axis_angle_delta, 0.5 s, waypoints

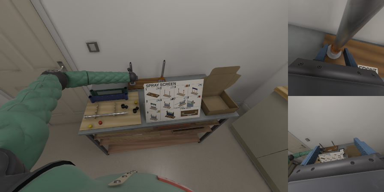R 538 -537 1616, 86 41 -31, 39 -91 -13, 110. L 972 249 884, 68 17 -72, 25 -97 0, 50. Base. Head 8 48. Camera 142 7 1599, 66 10 -75, 14 -99 0

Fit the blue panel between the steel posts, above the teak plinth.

right position: -0.1 0.0 0.0; rotation: -0.97 0.22 0.07 0.1
left position: -5.8 -0.4 4.0; rotation: -0.60 0.36 0.72 10.5; gripper: 3.0
base: 0.0 0.0 0.0
head: -0.2 0.0
